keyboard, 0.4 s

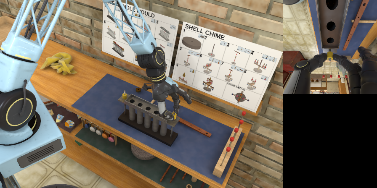R 149 885 792, 37 90 -22, 55 -2 84, 14, tips 0 -20 176, 30 95 177, 0 18 178, -30 94 176. Camera 1078, 1 70 72, 100 -1 0

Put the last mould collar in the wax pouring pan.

> f10 x14
